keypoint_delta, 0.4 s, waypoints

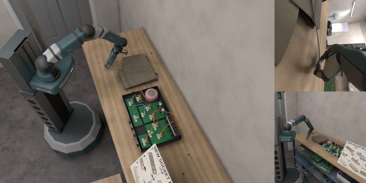R -254 1399 1185, -58 81 13, -28 -5 -96, 2, tips 19 32 108, 19 54 110, 6 44 63. Base. Camera 1410, 0 83 55, 100 0 0

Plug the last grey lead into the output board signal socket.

R500507500499500496502501505t500519487i506477481m500500500 B500500500
